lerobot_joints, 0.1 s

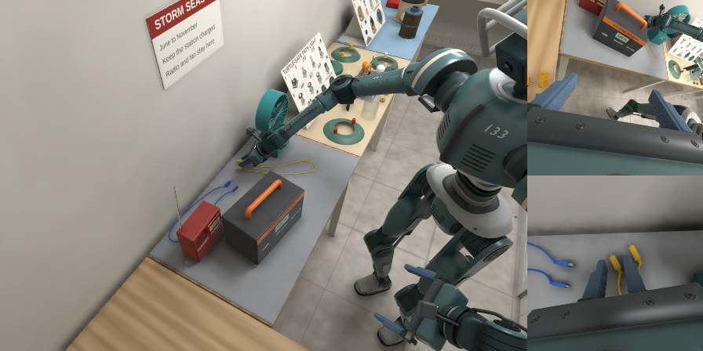R joints 49 47 -75 58 26 -39 -103, 599 -489 48, 57 -37 -74, -54 -84 0, 26. L joints 27 66 -12 104 -67 78 -25, 447 277 359, 22 -76 -61, -78 -52 35, 110. Torso joints 479. Base. Camera 791 482 1053, -18 -64 -74, -96 28 -1
{"right_j1.pos": 48.6, "right_j2.pos": 47.3, "right_j3.pos": -75.4, "right_j4.pos": 58.1, "right_j5.pos": 26.4, "right_j6.pos": -38.9, "right_j7.pos": -103.3, "right_grip.pos": 23, "left_j1.pos": 27.1, "left_j2.pos": 65.8, "left_j3.pos": -12.3, "left_j4.pos": 104.1, "left_j5.pos": -66.8, "left_j6.pos": 77.7, "left_j7.pos": -24.6, "left_grip.pos": 100, "t1.pos": 479.3, "forward.pos": 0.0, "left.pos": 0.0, "turn_left.pos": 0.0}

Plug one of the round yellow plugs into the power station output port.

{"right_j1.pos": 48.4, "right_j2.pos": 45.4, "right_j3.pos": -75.5, "right_j4.pos": 54.7, "right_j5.pos": 26.3, "right_j6.pos": -37.2, "right_j7.pos": -103.7, "right_grip.pos": 23, "left_j1.pos": 27.1, "left_j2.pos": 65.8, "left_j3.pos": -12.4, "left_j4.pos": 104.2, "left_j5.pos": -66.8, "left_j6.pos": 77.7, "left_j7.pos": -24.6, "left_grip.pos": 100, "t1.pos": 479.3, "forward.pos": 0.0, "left.pos": 0.0, "turn_left.pos": 0.0}
